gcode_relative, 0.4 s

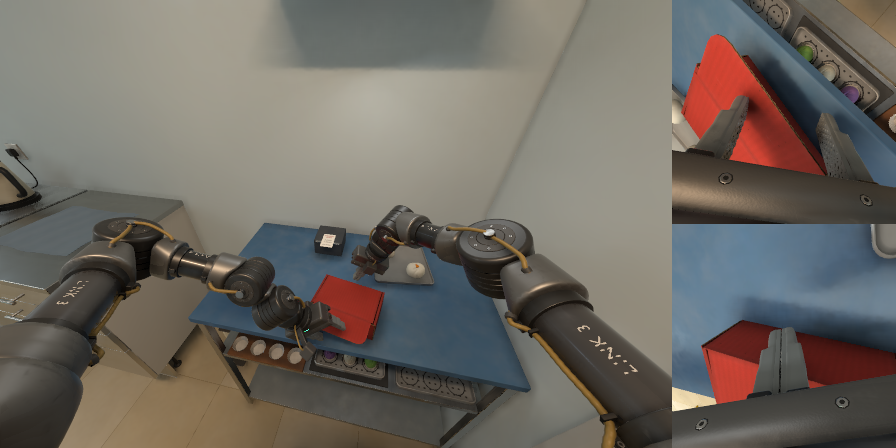R 666 33 79, 5 39 -92, 5 -92 -38, 0. L 459 87 79, 29 -50 -81, -22 79 -57, 64. Base. Camera 138 16 671, 80 14 -58, 17 -99 0

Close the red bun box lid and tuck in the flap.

T1 G91 G1 X-9.6 Y0.0 Z0.7 A-0.1 B0.0 C-0.7 S4.7
T2 G91 G1 X2.9 Y1.6 Z-24.7 A0.0 B-0.1 C-1.9 S64.0
